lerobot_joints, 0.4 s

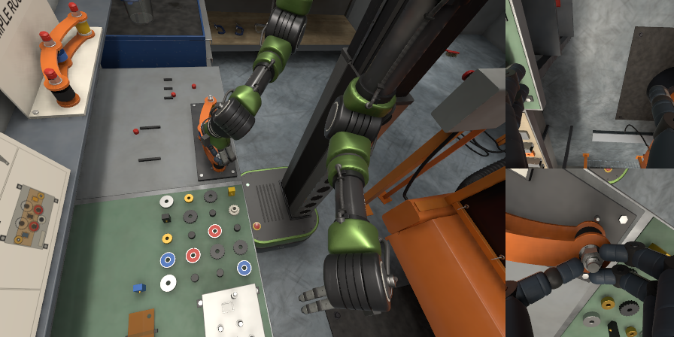R joints -55 10 79 -35 -101 -72, 365 94 64, -3 5 -100, -56 83 6, 9, tips 0 -14 127, 12 17 131, -12 6 127. L joints 64 -8 109 -40 -108 -77, 161 540 130, 3 8 -100, -100 7 -2, 126, tips 0 75 145, 12 -74 147, -12 -74 147. Torso joints 825. Base. Camera 419 519 702, -21 -49 -84, -97 20 12
{"right_j1.pos": -55.2, "right_j2.pos": 9.5, "right_j3.pos": 78.7, "right_j4.pos": -34.7, "right_j5.pos": -100.9, "right_j6.pos": -71.8, "right_grip.pos": 7, "right_thumb_x.pos": 0.0, "right_thumb_y.pos": -14.2, "right_thumb_z.pos": 127.1, "right_index_x.pos": 11.5, "right_index_y.pos": 17.1, "right_index_z.pos": 130.5, "right_middle_x.pos": -11.5, "right_middle_y.pos": 5.8, "right_middle_z.pos": 126.6, "left_j1.pos": 63.9, "left_j2.pos": -8.1, "left_j3.pos": 109.1, "left_j4.pos": -39.6, "left_j5.pos": -108.4, "left_j6.pos": -76.8, "left_grip.pos": 100, "left_thumb_x.pos": 0.0, "left_thumb_y.pos": 75.2, "left_thumb_z.pos": 145.4, "left_index_x.pos": 11.5, "left_index_y.pos": -74.1, "left_index_z.pos": 146.5, "left_middle_x.pos": -11.5, "left_middle_y.pos": -74.1, "left_middle_z.pos": 146.5, "t1.pos": 824.7, "forward.pos": 0.0, "left.pos": 0.0, "turn_left.pos": 0.0}

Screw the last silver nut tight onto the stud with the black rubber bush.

{"right_j1.pos": -55.5, "right_j2.pos": 9.0, "right_j3.pos": 79.0, "right_j4.pos": -35.2, "right_j5.pos": -99.6, "right_j6.pos": -73.2, "right_grip.pos": 13, "right_thumb_x.pos": 0.0, "right_thumb_y.pos": -17.2, "right_thumb_z.pos": 126.1, "right_index_x.pos": 11.5, "right_index_y.pos": 20.6, "right_index_z.pos": 130.5, "right_middle_x.pos": -11.5, "right_middle_y.pos": 11.9, "right_middle_z.pos": 127.1, "left_j1.pos": 64.0, "left_j2.pos": -8.1, "left_j3.pos": 109.1, "left_j4.pos": -39.6, "left_j5.pos": -108.4, "left_j6.pos": -76.8, "left_grip.pos": 100, "left_thumb_x.pos": 0.0, "left_thumb_y.pos": 75.2, "left_thumb_z.pos": 145.4, "left_index_x.pos": 11.5, "left_index_y.pos": -74.1, "left_index_z.pos": 146.5, "left_middle_x.pos": -11.5, "left_middle_y.pos": -74.1, "left_middle_z.pos": 146.5, "t1.pos": 824.5, "forward.pos": -0.1, "left.pos": -0.2, "turn_left.pos": 0.0}
